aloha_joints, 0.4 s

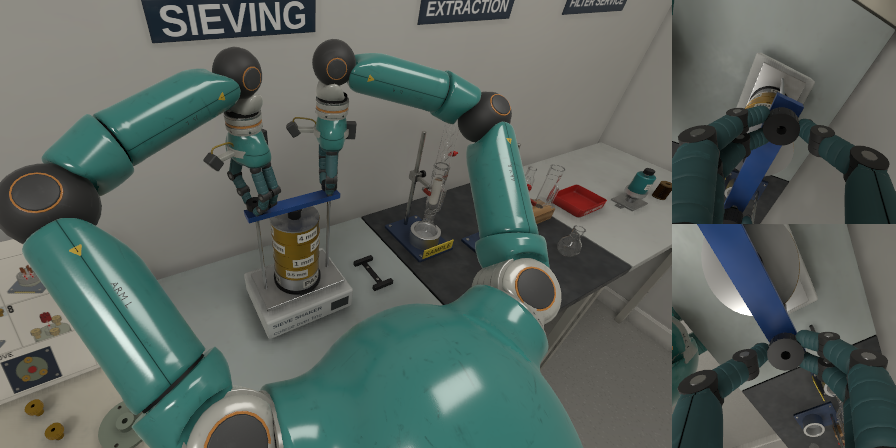R joints 151 58 -81 91 -55 104 -86, 454 -84 331, 0 1 -100, 91 -41 0, 22, tips 0 -20 145, 12 19 146, -12 20 146. L joints 154 57 -86 89 -54 102 91, 458 75 330, 1 0 -100, 92 39 0, 23, tips 0 20 145, 12 -20 146, -12 -20 146. Torso joints 360. Base. Camera -99 218 729, 67 -39 -63, -48 -88 4
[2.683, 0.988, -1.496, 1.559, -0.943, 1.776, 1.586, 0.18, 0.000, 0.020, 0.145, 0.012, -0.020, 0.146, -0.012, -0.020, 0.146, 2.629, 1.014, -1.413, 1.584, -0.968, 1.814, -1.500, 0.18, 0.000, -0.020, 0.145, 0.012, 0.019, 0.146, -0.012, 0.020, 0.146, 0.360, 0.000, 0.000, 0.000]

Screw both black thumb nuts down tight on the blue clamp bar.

[2.598, 0.974, -1.365, 1.558, -0.997, 1.842, 0.699, 0.06, 0.000, 0.006, 0.140, 0.012, -0.009, 0.143, -0.012, -0.008, 0.142, 2.726, 1.015, -1.568, 1.573, -0.900, 1.742, -0.622, 0.06, 0.000, -0.005, 0.139, 0.012, 0.009, 0.143, -0.012, 0.009, 0.142, 0.360, 0.000, 0.000, 0.000]
